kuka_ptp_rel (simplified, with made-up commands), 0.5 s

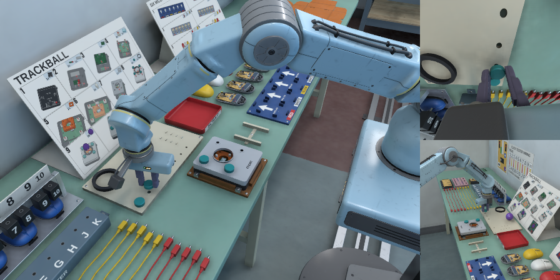R joints -33 64 -12 71 1 54 78, 628 292 44, 0 0 -100, -96 -27 0, 24. Torso joints 580. Camera 218 753 680, 34 -68 -65, -90 -44 0

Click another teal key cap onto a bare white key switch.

PTP_REL {A1 5.74, A2 -11.51, A3 0.89, A4 21.13, A5 3.16, A6 -11.67, A7 -4.99}
GRIP(16.7)
